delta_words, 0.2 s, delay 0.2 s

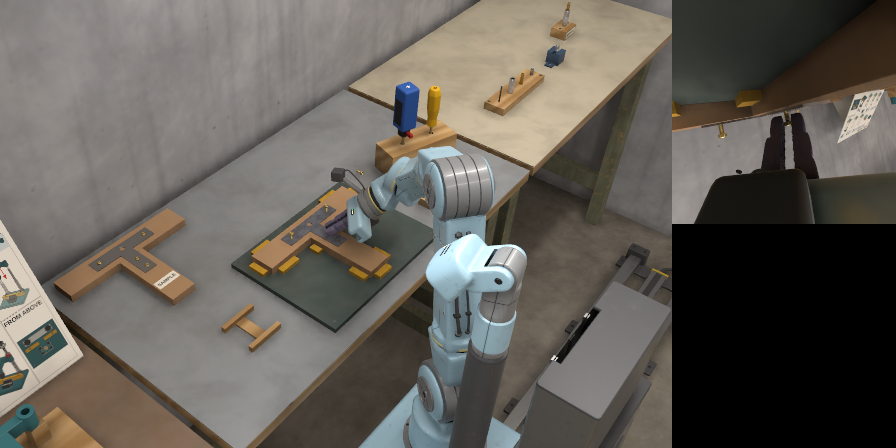R 1 1070 1200, -79 61 -4, 3 -2 -100, 8. Base. Camera 1107, 1 66 75, 100 -1 0

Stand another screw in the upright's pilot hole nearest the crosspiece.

R left 1 away 1 tipaway 0 open 15
